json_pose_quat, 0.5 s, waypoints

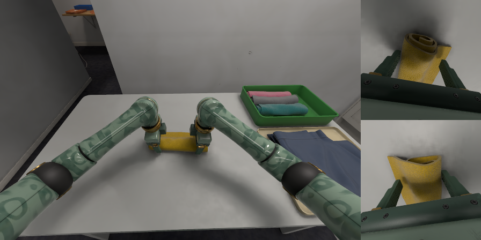R 554 -73 29, 16 10 -98, -99 -1 -16, 84. L 562 89 29, 18 -10 -98, 98 1 18, 83. Base. Head 0 45. Camera 192 0 523, 71 0 -71, 0 -100 0
{"right": {"position": [0.554, -0.073, 0.029], "rotation": [0.093, -0.710, 0.698, -0.022], "gripper": 0.084}, "left": {"position": [0.562, 0.089, 0.029], "rotation": [0.098, 0.704, 0.703, 0.029], "gripper": 0.083}, "base": [0.000, 0.000, 0.000], "head": [-0.003, 0.784]}

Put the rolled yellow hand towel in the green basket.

{"right": {"position": [0.554, -0.073, 0.024], "rotation": [0.094, -0.709, 0.698, -0.022], "gripper": 0.043}, "left": {"position": [0.562, 0.089, 0.024], "rotation": [0.099, 0.706, 0.700, 0.029], "gripper": 0.043}, "head": [-0.005, 0.783]}
